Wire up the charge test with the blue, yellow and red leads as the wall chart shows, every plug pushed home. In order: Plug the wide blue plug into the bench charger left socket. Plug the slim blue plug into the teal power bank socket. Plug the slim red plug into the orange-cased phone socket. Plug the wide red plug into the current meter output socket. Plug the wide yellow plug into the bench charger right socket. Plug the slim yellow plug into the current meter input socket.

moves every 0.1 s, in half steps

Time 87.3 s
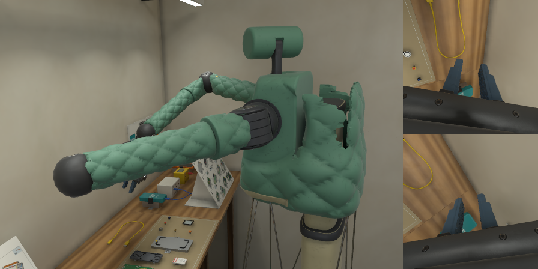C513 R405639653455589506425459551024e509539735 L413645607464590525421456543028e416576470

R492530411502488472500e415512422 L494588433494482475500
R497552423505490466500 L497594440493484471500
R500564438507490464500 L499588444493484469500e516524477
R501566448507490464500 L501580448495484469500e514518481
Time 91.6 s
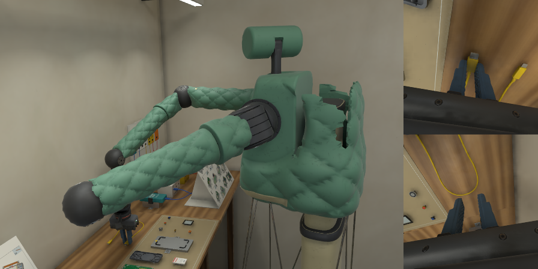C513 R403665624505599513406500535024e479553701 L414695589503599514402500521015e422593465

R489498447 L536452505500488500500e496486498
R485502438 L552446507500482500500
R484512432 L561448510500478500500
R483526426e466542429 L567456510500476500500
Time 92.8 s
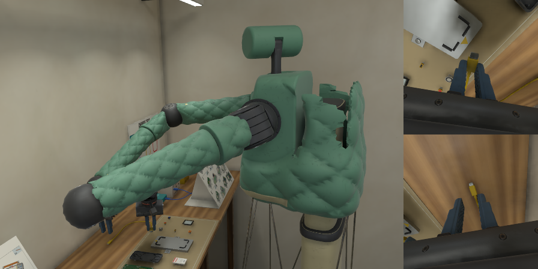C513 R393682588505599513406500535024e465571667 L439683593498599514401500489015e422594466

hold
hold
hold
L502498500500498500500
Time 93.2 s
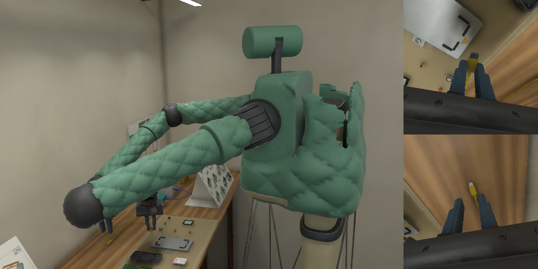C513 R393682588505599513406500535024e465571667 L439683593498599514401500489015e422594466

L502496502
hold
hold
hold
R503512508500496500500
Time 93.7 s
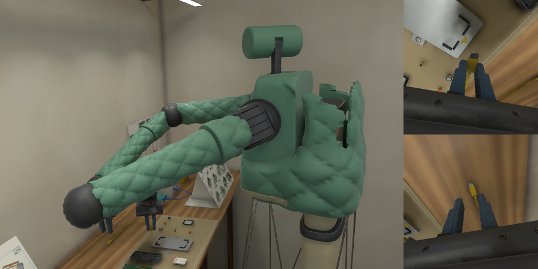C513 R393682588505599513406500535024e465571667 L439683593498599514401500488015e422594466

R506530519500492500497
R508544525500490500500e503536494
R506546527500490502500
R504542518
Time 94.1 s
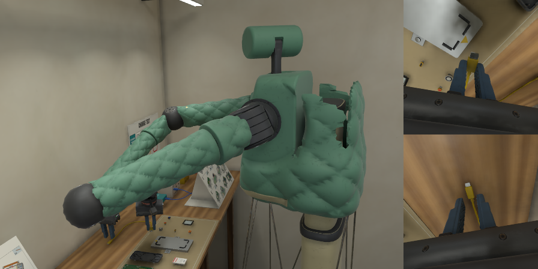C513 R393692593504599513404500528021e466575669 L439683593498599514401500488015e422594466

R505534509500496500500
R504520500
R502512500
R502504500
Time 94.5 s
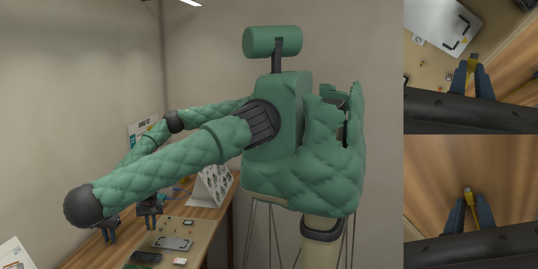C513 R393696593504599513404500527021e466579668 L439683593498599514401500488015e422594466

hold
hold
R502498500500500500479
hold
hold
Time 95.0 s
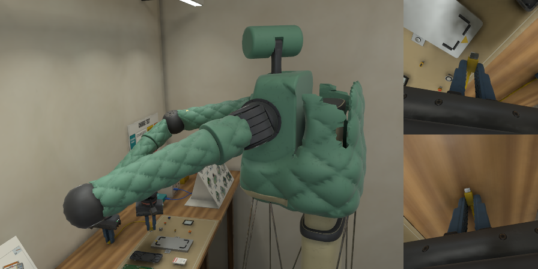C513 R393697593504599514404500527011e466579668 L439683593498599514401500488015e422594466

R504498500
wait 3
R504476500 L505482509500506500500
R504450502500502500500e498480502 L507462517500510500500
R509420513500508502500e500456520 L508442525500514502500
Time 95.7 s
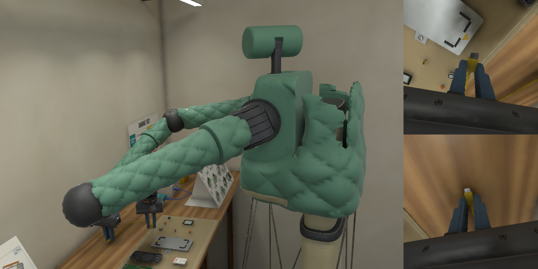C513 R393694593504599514404500527011e466576669 L439681594499599515400500490015e421593467

R518402526500514500500e505444535 L509430529498518502500
R523390538498518500500e510440547 L511426533498520500500
R524390544498520498500e515442552 L509426535500520500500
R528398551500522498500e519448554 L511430537500520500500
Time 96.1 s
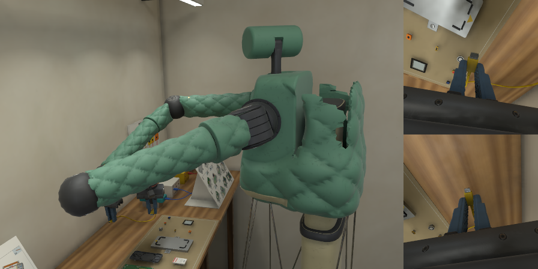C513 R396674599504599513407499537011e469561680 L440667600500599514400500503015e417588472

R529402559500526498500 L513432539500522500500
R534412571500528498500e529450561 L514436549500522500500
R539430584500528498500 L515446558500522500500
R540438596502530500500 L516450566500524500500
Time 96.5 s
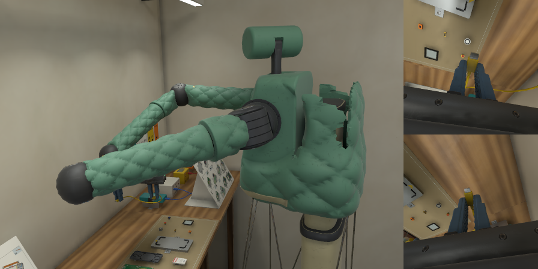C513 R403654614508599511417500555011e476548696 L443653611503599514402500521015e412583482

R541452600500530498500e546476574 L518458566500522500500e475482572
R541464604500530498500e550478573 L520466568500520500500
R543474606500530498500e554486573 L520472570500518502500
R541484606500526498500e552500569 L518486568500514502500
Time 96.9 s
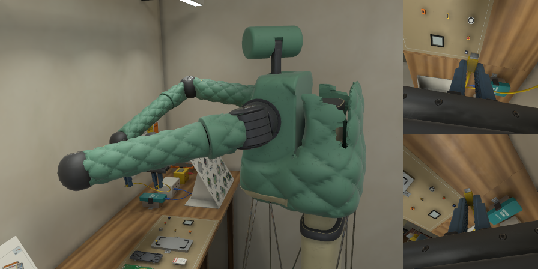C513 R411647635510599510430500572011e488541713 L446646625504599513406500535015e408580498

R540490610500524498500e556504569 L518490568500512500500
R540496610500524500500e560502568 L518494568502512500500
R541498608500522500500e559504561 L520498568502512500500
R541496608500520500500e561506560 L520498570500514500500
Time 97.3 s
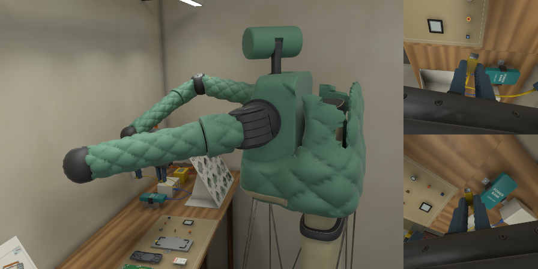C513 R418646655512599507442501582011e502539728 L449645637505599513409499542015e405581513

R540494610500520500500e563506558 L519496574500518500500
R544496610500518500500 L517498576500522500500
R545496608502516500500 L517500578502522500500
R543496606502516500500e562510546 L517500578502522500500
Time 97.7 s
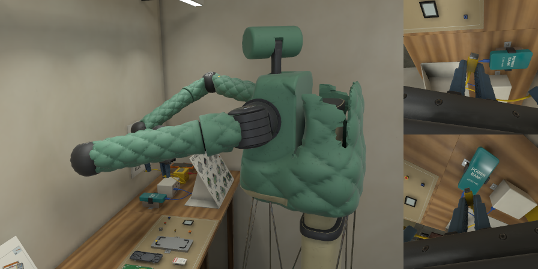C513 R427646681513599506455501589011e518539741 L452645655508599512417500556015e405581530

R541496604500516500500e563504542 L517498576500524500500
R541496604500516500500e559508537 L517496574500524500500
R541496606502518500500e559512535 L518496572500524500500
R543496606502518500500e559514533 L518498572502524500500
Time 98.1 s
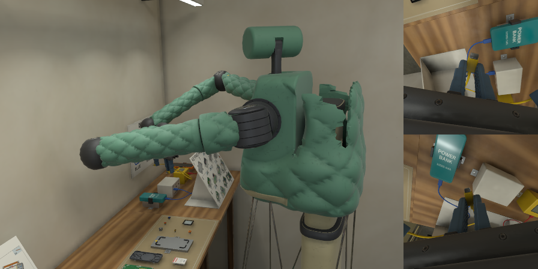C513 R435646704513599504466501594011e533538751 L456646671510599510428500569015e407581548

R541496604500518500500e556514529 L516498570502522500500
R541500604500520500500e554520527 L516500570502522500500
R543504602502520500500e548520522 L516502568500522502500
R549510603502522498500e554520523 L518506570500522502500
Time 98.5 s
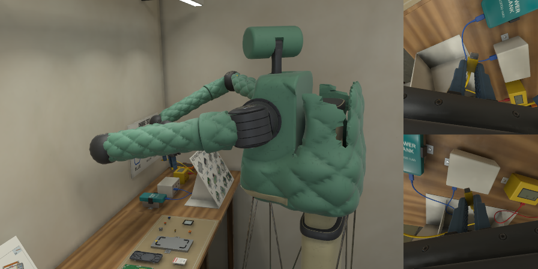C513 R443646723514599502478501598011e548540758 L458646684511599509439500579015e411581563

R552514597502522500500e550524521 L516512568502520500500
R556522595500524500500e547526518 L516518566502520500500
R556528589500522500500e545528516 L517524562502520500500
R561540584500522500500e547548516 L517530562502522500500
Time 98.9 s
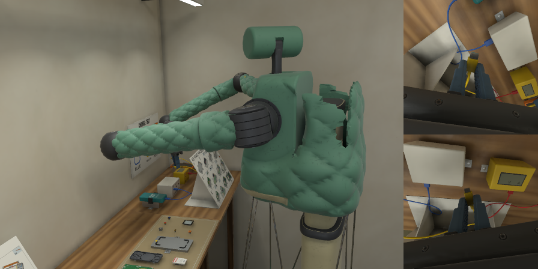C513 R455652747514599500496501600011e562543763 L462650701512599507453500588015e416583577

R562550574502524500500e549562516 L513538557500522500500
R566562566502524498500 L513548553500522500500
R565566558502524500500 L512550549502520502500
R566576548500522500500 L510560543502520502500
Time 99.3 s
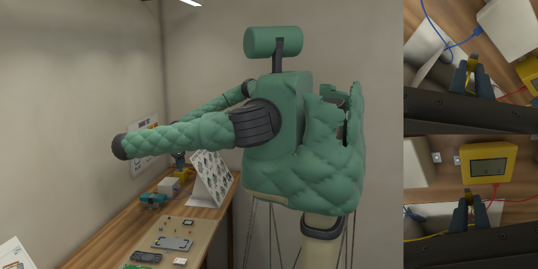C513 R468665762514599498513500599011e575553766 L465660713513599504467500594015e423588589

R563574542500522500500 L511558539502520500500
R553562531500518500500e512530503 L509548533502516500500
R540544522502512500500 L506534523502512500500
R519518510502506500500 L503516508
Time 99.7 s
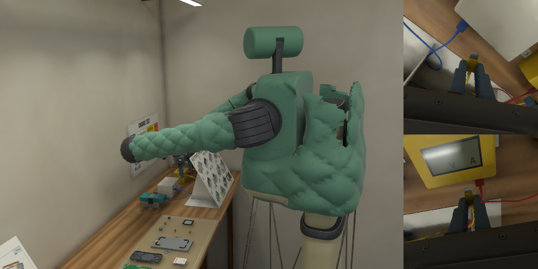C513 R479678769514599496525501597011e581558767 L466671720514599503479500598015e429594596

R508504501 L500504500500502500500
hold
hold
L502496498
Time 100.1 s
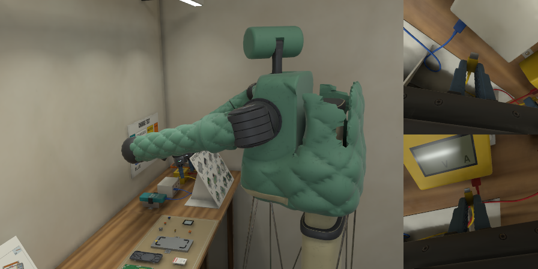C513 R480679770514599496526500596011e582559767 L466672721514599503480500598015e429594597

hold
hold
R500496496 L500494496
hold
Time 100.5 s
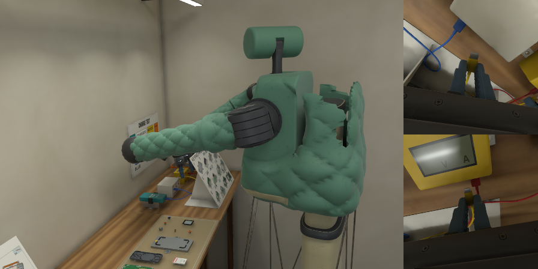C513 R480679770514599496526500596011e582559767 L466672721514599503480500598015e429594597

hold
R500496496
hold
hold
R498498480
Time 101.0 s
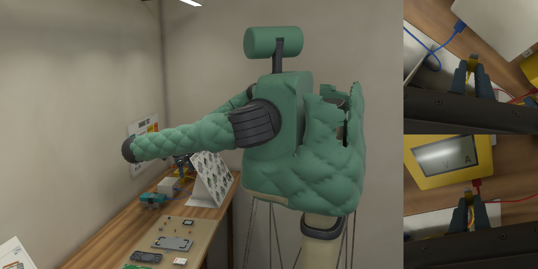C513 R479679770514599496526500596011e581559767 L466672721514599503479500598015e429594597

R493500461498502500500
R490514453
R488526457
R487530471
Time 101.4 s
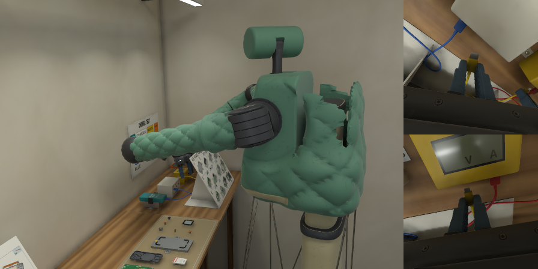C513 R477683762514599495527501596011e578561767 L466672721514599503479500598015e429594597

R485522485
R491510493
R492500497
R496494500 L502496496
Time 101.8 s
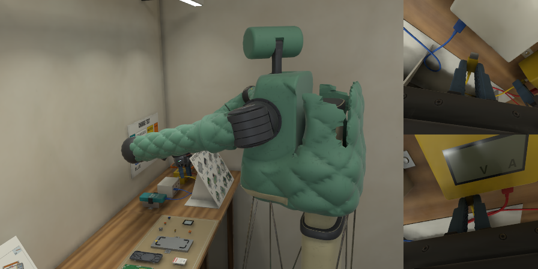C513 R475686760514599495527501596011e575562766 L466672721514599503479500598015e429594597

R496494500e474502496
R494496499e472506496
R492496499e472508496
R492496499e476512496
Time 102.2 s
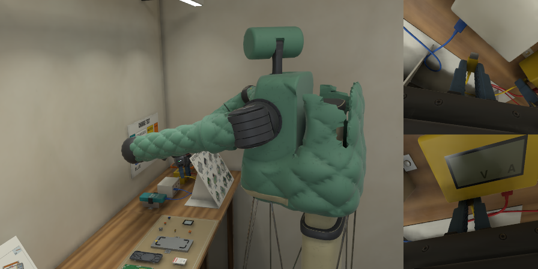C513 R474686760514599495527501596011e573562766 L466672721514599503479500598015e429594597

R490496501
R488496501
R488496501
R488496501
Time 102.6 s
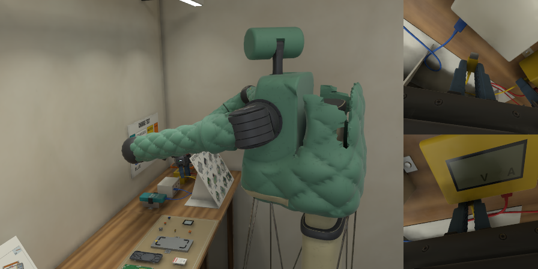C513 R473686761515599495527501596011e572562766 L467672721514599503480500598015e429594597

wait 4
R492496499
hold
hold
R494496499
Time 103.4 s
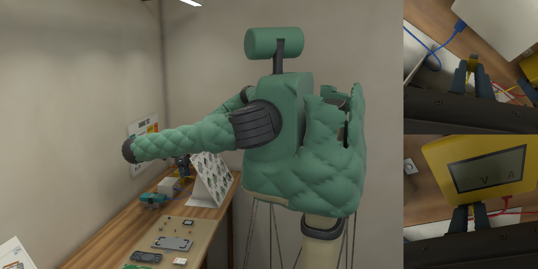C513 R473686761515599495527501596011e571562766 L466672721514599503479500598015e429594597

R498496498
R500496498
R504496496
hold
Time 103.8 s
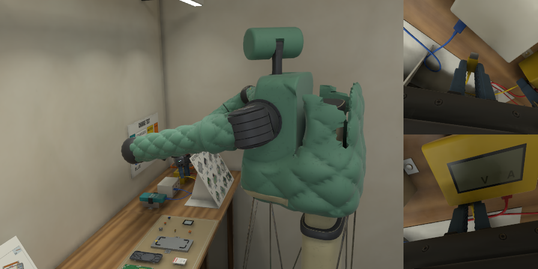C513 R473686761514599495527501596011e572562766 L466672721514599503479500598015e429594597

hold
hold
hold
R502496496500500500510
hold
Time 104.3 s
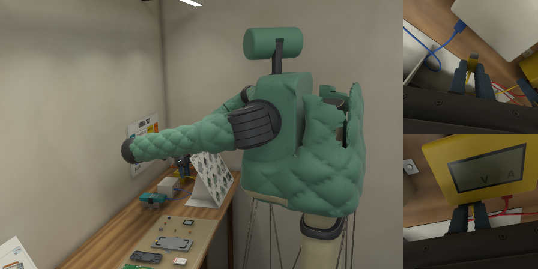C513 R473686761514599495527501596017e573562766 L466672721514599503479500598015e429594597

hold
hold
R502492496
R502474496 L500500498500506500500
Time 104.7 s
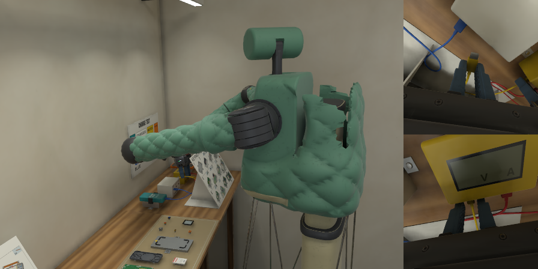C513 R473686761514599495527501596021e573562766 L466672721514599503480500598015e429594597

R502452498 L500504496500512500500
R500440500502500502500e502480502 L502508496500516500500
R497436506504500504500 L502510496500518500500
R491442513507500511500 L500512496502522500500
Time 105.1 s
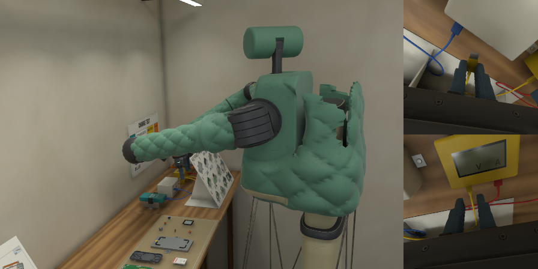C513 R473674762511599497527500596021e577557767 L466674721514599501492500600015e430595598

R484444523511500517500 L498518496502524500500
R477442530514500521500 L500520496502524500500
R475442534516498526500 L502520496500524500500
R475440536518498528500e520490502 L500520496500524502500
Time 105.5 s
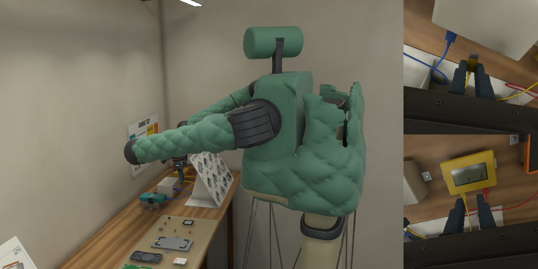C513 R468663769495600507527495596021e585554767 L466679720514599499510499600015e431596599

R477442536520498528500e520488500 L500518496500524500500
R475444534518498526500 L500516496502522500500
R477450532516498526500 L500518496502518500500
R477450528514498521500 L498508498500514500500
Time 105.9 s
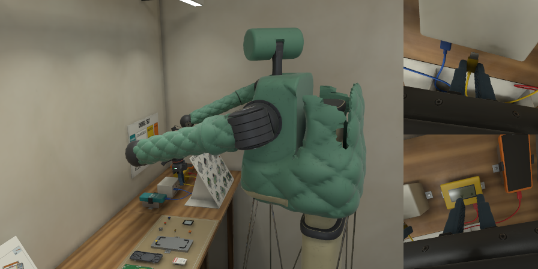C513 R462652776477596518527489596021e593551767 L466683720514599498524499597015e432599600

R486462523513498517500 L502510496500510500500
R491476509507498511500 L502504498
R498490502 L500498498500502500500
hold
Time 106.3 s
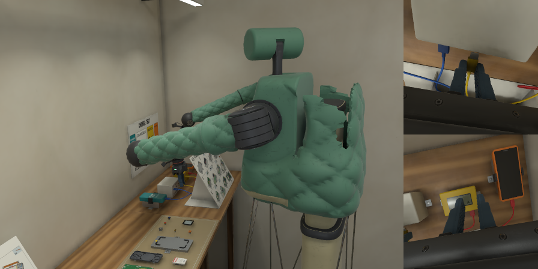C513 R461649779471593522527486595021e596551767 L466684720514599497528499596015e433599600

hold
L509502517500500502500
L515504537
L514506545
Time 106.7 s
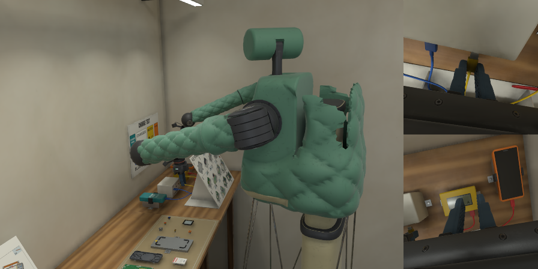C513 R461649779471593522527486595021e596551767 L468685725513599496528500596015e436600605

L503504538500500502500
L498500522
L495496506
L492496497
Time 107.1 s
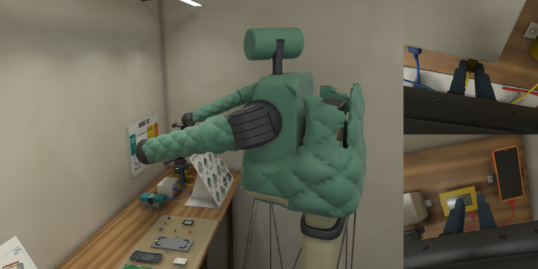C513 R461649779471593522527486595021e596551767 L467686730513599496528500596015e440600609

L494496497
L494496499
L496496502
L494496501
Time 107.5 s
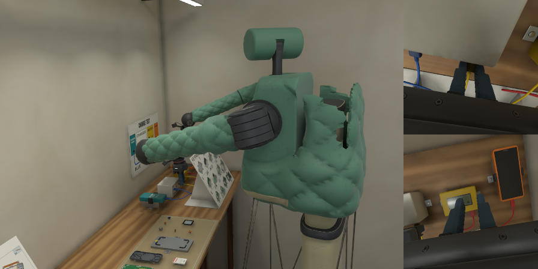C513 R461649779471593522527486595021e596551767 L466686730513599496528500596015e441600610

L492496499
L490496499
L488496501
hold
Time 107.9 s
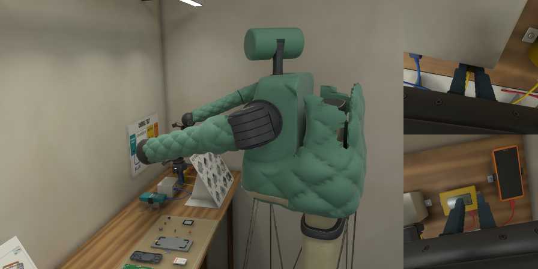C513 R461649779471593522527486595021e596551767 L465686730514599496528500596015e441600610

hold
hold
L488496501
R500496496 L486496503
L482496502
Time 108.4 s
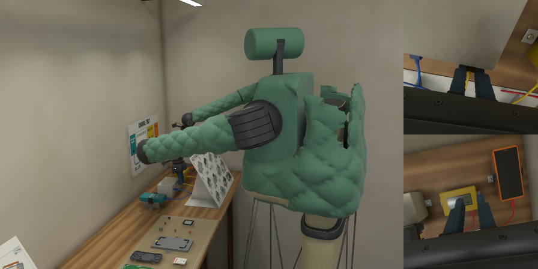C513 R461649779471593522527486595021e596551767 L464686731514599496528500596015e441600610

L484496503
hold
hold
L494496499
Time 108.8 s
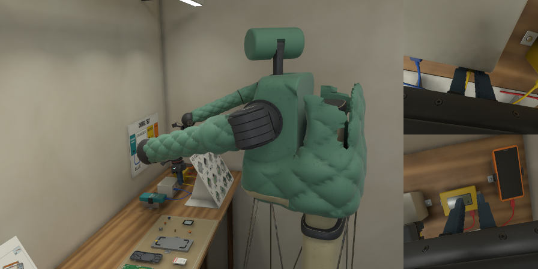C513 R461649779471593522527486595021e595551767 L464686731514599495528500596015e441600610

L498496498
L502496496
L504496496
L505496494
